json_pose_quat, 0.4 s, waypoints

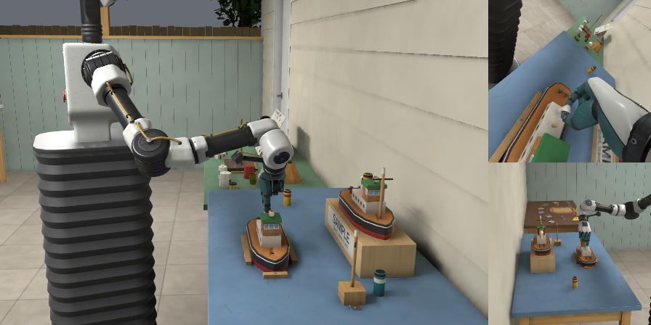R 417 -435 119, 3 1 -100, 26 96 2, 6, tips 16 32 124, 16 60 125, 7 45 62, -11 43 56, -22 42 50. Base. Camera -97 -1679 577, 33 91 -24, 94 -34 1
{"arm": {"position": [0.417, -0.435, 0.119], "rotation": [0.012, 0.134, 0.991, 0.008], "gripper": 0.006, "thumb": [0.016, 0.032, 0.124], "index": [0.016, 0.060, 0.125], "middle": [0.007, 0.045, 0.062], "ring": [-0.011, 0.043, 0.056], "little": [-0.022, 0.042, 0.050]}, "base": [0.000, 0.000, 0.000]}

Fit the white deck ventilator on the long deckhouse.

{"arm": {"position": [0.416, -0.435, 0.117], "gripper": 0.000, "thumb": [0.017, 0.046, 0.120], "index": [0.018, 0.046, 0.120], "ring": [-0.010, 0.043, 0.056]}}
